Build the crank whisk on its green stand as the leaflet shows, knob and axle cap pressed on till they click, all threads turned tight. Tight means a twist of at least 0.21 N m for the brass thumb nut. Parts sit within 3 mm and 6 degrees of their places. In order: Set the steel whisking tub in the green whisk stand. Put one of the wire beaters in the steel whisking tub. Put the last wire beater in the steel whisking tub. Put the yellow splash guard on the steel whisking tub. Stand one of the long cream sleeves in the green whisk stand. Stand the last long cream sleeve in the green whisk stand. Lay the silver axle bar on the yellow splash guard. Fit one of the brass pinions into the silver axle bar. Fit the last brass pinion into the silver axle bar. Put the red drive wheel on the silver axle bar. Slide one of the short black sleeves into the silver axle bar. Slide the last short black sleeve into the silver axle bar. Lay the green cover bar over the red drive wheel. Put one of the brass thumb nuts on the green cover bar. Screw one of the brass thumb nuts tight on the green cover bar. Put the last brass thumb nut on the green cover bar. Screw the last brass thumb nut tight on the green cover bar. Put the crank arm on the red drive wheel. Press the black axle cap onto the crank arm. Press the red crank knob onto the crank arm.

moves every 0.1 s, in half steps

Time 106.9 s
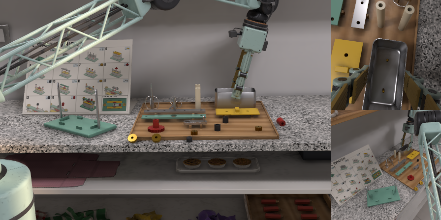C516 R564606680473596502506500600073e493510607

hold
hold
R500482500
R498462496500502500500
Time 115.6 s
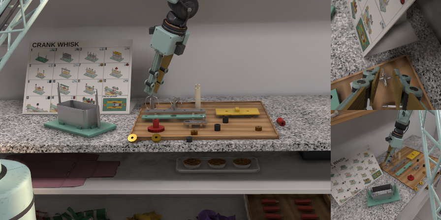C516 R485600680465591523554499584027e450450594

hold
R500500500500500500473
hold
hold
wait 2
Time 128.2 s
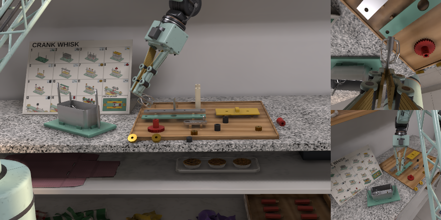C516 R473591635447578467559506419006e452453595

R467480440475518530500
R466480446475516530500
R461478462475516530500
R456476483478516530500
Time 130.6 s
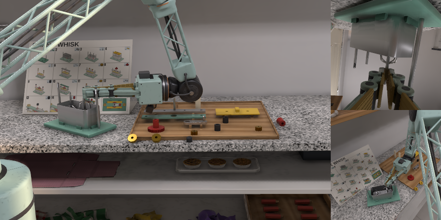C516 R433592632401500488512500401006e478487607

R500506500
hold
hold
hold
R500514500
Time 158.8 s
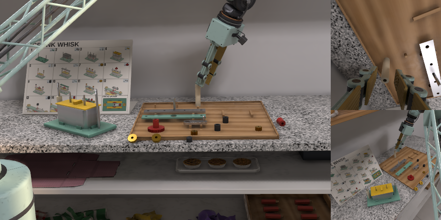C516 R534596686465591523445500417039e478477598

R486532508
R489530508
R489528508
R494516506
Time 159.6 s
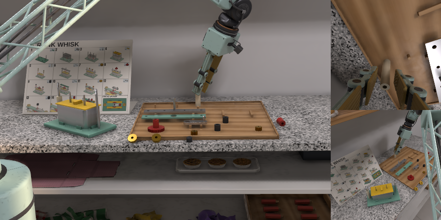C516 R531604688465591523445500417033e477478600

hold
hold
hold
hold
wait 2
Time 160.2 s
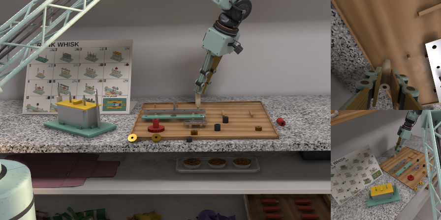C516 R531604688465591523445500417018e477479600

R500486500
R500474500
R499466498
R493468495
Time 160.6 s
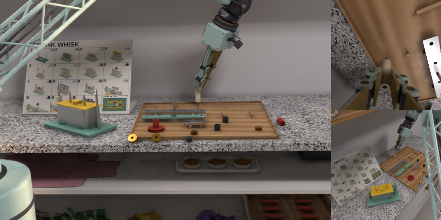C516 R531598688465591523444500417018e476476599

R473472480500500500500
R453474464500502500500
R435474449
R423470439498502501500
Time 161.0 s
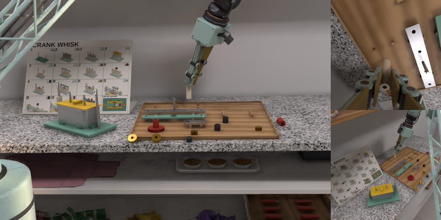C516 R520593679466591525443502418018e469464593

R417468436
R417468436496500502500
R417470436
R417470436495500503500
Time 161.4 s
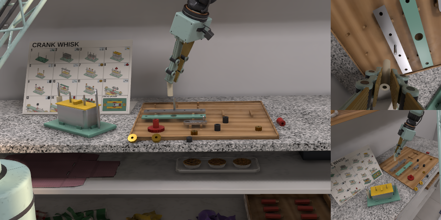C516 R502587665467591527441502419018e455447582

R417470436
R417470436495500503500
R417470436
R417470436
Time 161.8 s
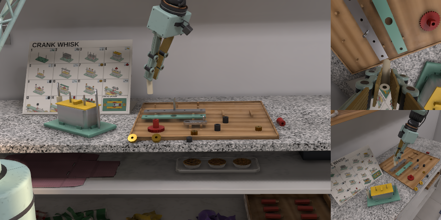C516 R486581653468591527440502420018e441433570

R417470436497500504500
R417468436
R418468438496500502500
R418468438495500503500
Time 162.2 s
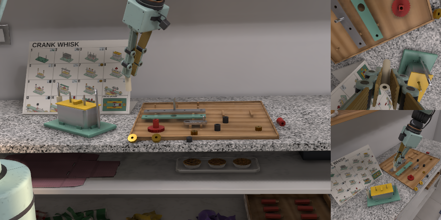C516 R466574637469591527438503421018e425422558

R418466438
R420466437496500505500
R424468441
R433472448497500504500
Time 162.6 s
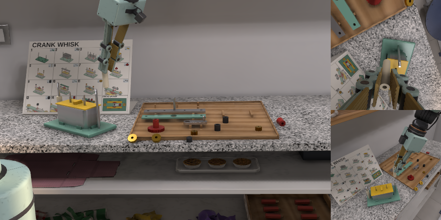C516 R449567624469591527437502422018e408414544

R450482463
R469494476
R487500489
hold
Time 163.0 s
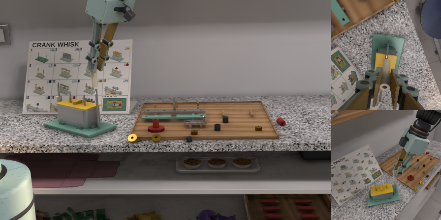C516 R443565619468591527437501422018e401412539

hold
hold
R500508500
R501514502
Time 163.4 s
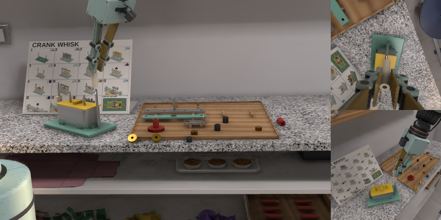C516 R443567620467591526438500422018e402412540

R503516501
R502512499
hold
R500502500
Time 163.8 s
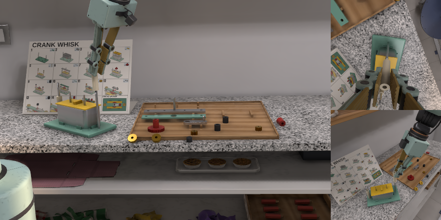C516 R444569620467591527437500422018e404413541

hold
hold
R500514500
R500530500
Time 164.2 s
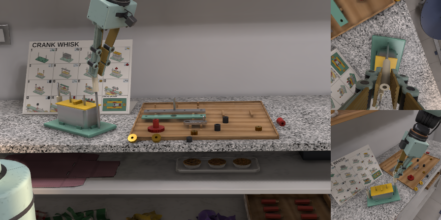C516 R444571620467591526438500422018e405413541

R500540500
R499540498
R499540498
R500538500
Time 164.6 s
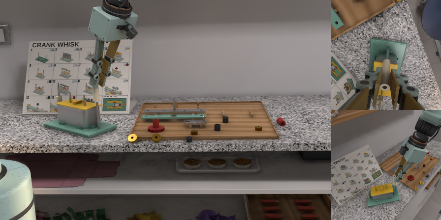C516 R444579620467591527437501422018e410415546

R500540500
R500540500
R500538500
R499540498
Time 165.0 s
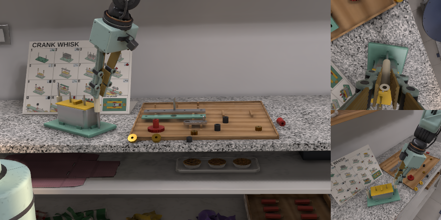C516 R444588620467591526437500422018e416418551

R499542498
R499538498
R499538498
R499540498
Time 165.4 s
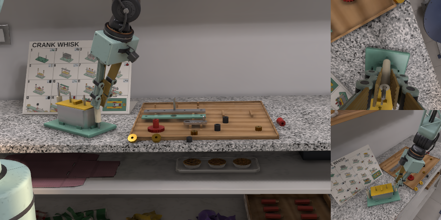C516 R444597620467591526437500422018e422421556

R499534498
R499526498
R499512498
hold
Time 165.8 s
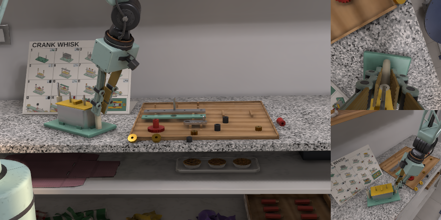C516 R444602620467591527437500422018e426423559

hold
R497500499500500500536
hold
hold
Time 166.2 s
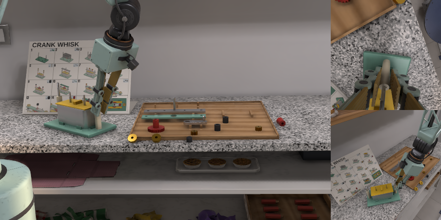C516 R443602619468591527437500422027e426423559

hold
hold
hold
hold
hold
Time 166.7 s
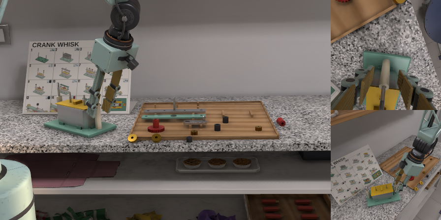C516 R443602619468591527437500422054e426423559

R501478502
R503456501
R503440496
R510438497497496499500
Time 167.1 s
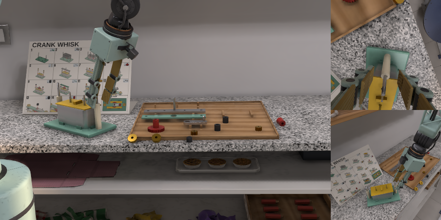C516 R444594619468591527437501422054e420420554

R537454493495488496500
R570476494492482490500
R588494523492480489500
R586498558493478488500
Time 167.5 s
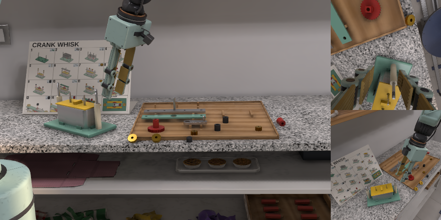C516 R459587622471594519448501415054e420419553

R588504577492478486500
R585504576493480483500
R585502576496480484500
R585504576496480484500
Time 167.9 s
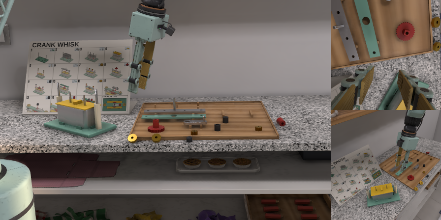C516 R477587638478597509463500407054e429427567

R585508576495480482500
R585516576497480481500
R582532571498478480500
R577550565498476480500
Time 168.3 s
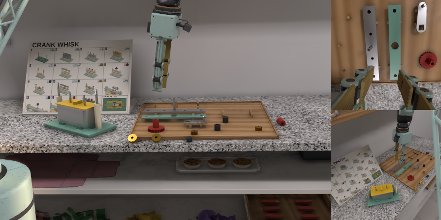C516 R495591653487599502479499402054e438437581

R564566554500478479500
R550572541500480479500
R532562526502484483500
R519546514502490487500
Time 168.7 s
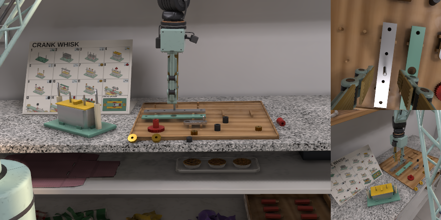C516 R504605661497600499492499400054e444446593

R510522506
R502508504503498494500
hold
hold
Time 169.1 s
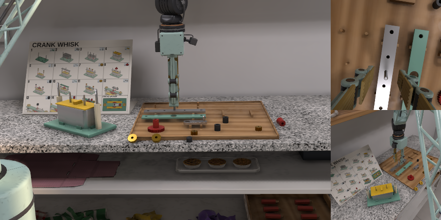C516 R505606661500600500493500400054e444447594

R500518500
R499532498
R499538498
R499530498
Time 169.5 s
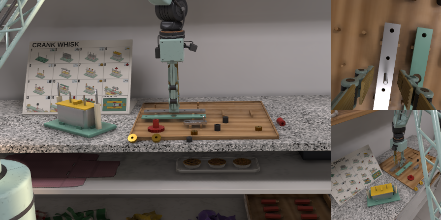C516 R505612661500600500493500400054e446449596

R500518500
hold
hold
hold
R500500500500500500460
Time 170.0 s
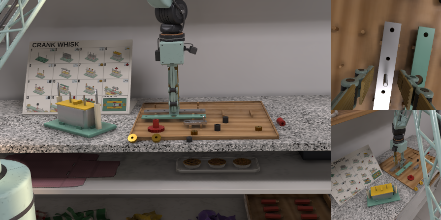C516 R505614661500600500493500400054e446450596

R500500500500500500460
R500500500500500500460
R500500500500500500460
R500500500500500500463
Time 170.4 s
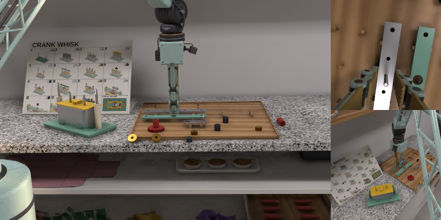C516 R505614661500600500493500400033e446450596

hold
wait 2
R492484498
R478468494500504500500
R454456487500510500500
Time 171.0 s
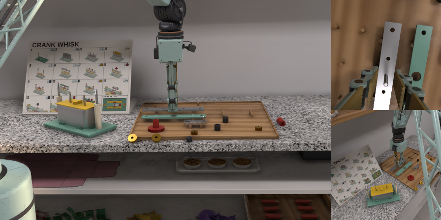C516 R503611661501600501492501400033e444447595

R430456481498514501500
R414452476498518501500
R409450475498520501500
R408452473497518504500
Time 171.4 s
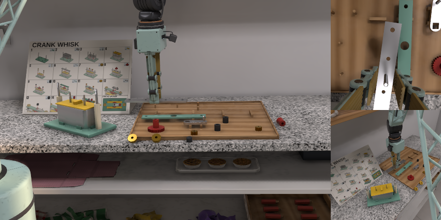C516 R485601656502600501479502402033e430436587

R408452473497518504500
R408452473497520506500
R408450473497520506500
R409450475498518505500
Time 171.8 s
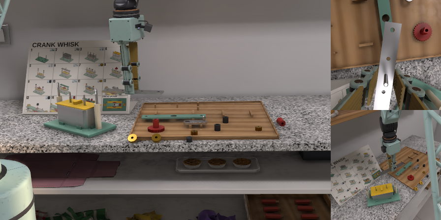C516 R465591650502600501465501406033e415426577

R409450475497518504500
R408452473497520504500
R408452473497520504500
R406452474498520505500
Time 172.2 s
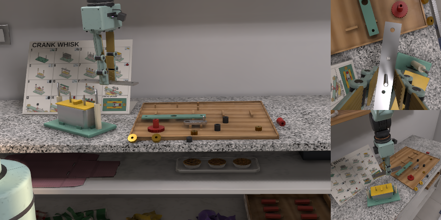C516 R446580644503600501452502412033e401418565

R406460474498518505500
R410484474497518506500
R421506477498516505500
R444520485498512505500
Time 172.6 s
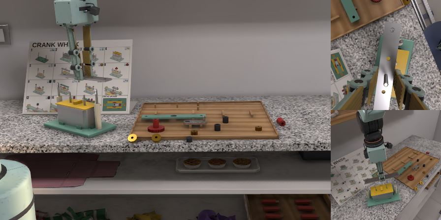C516 R427576639502600501440502420033e390414556

R465520490498508505500
R486514499
R496506500
R500500500
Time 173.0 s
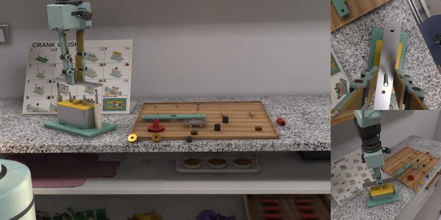C516 R422579637500600500438500422033e390414557

hold
R500500500
R500506500
R500512500
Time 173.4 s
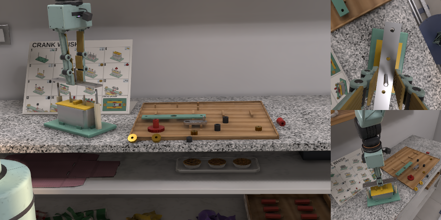C516 R422580637500600500437500422033e390414557

R500514500
R500512500
R500506500
hold
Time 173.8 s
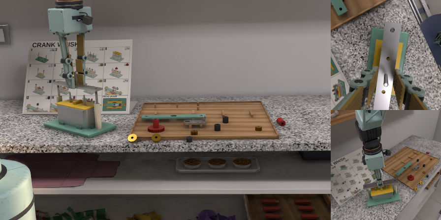C516 R422582637500600500438500422033e391415559

hold
hold
R500510500
R500522500
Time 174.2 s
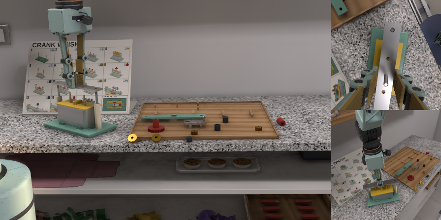C516 R422583637500600500438500422033e391415560

R500526500
R499524498
R500518500
R500512500
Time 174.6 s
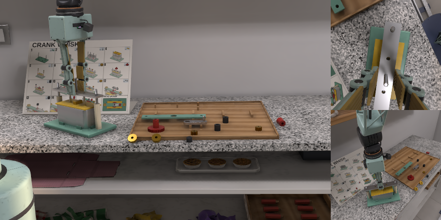C516 R422588637500600500438500422033e393417564

hold
hold
hold
R500506500
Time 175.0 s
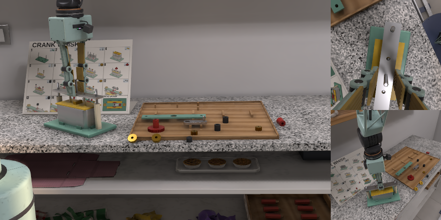C516 R422589637500600500438500422033e393417564

R500514500
R500516500
R500514500
R500512500
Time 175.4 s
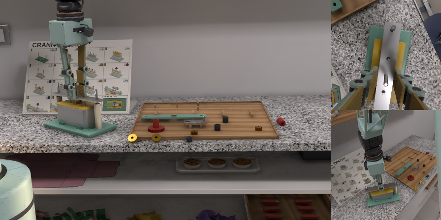C516 R422592637500600500438500422033e394418567

R500512500
hold
hold
hold
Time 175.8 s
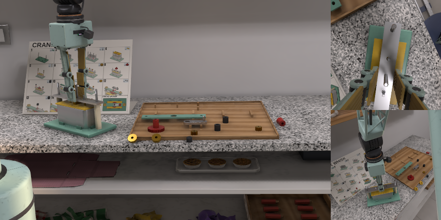C516 R422594637500600500438500422033e394418568

hold
hold
R500500500500500500515
hold
hold
